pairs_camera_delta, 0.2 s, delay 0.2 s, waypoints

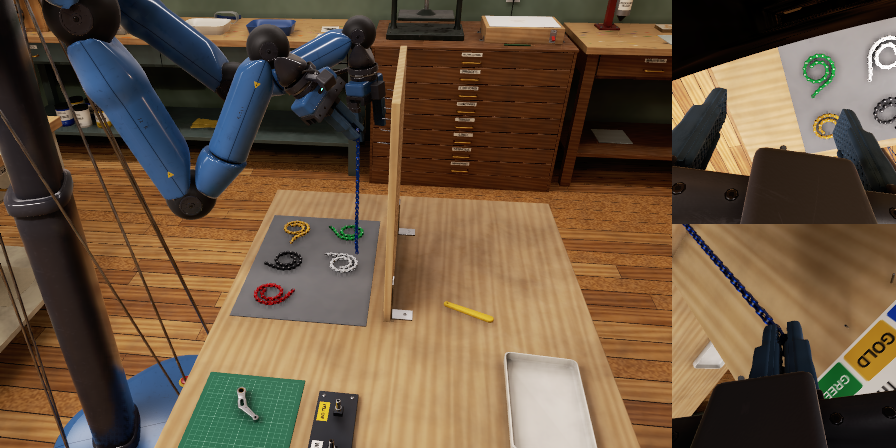R 33 -180 1085, 68 58 45, 48 -82 32, 8. L 80 -231 1361, 13 86 50, -55 48 -69, 94. Camera 1642, -1 -85 -52

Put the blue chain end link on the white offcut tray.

R: position x=+0 y=+82 z=-108 rotation rx=+18.5 ry=+25.9 rz=+18.3 grip=-8 | L: position x=+0 y=+0 z=+0
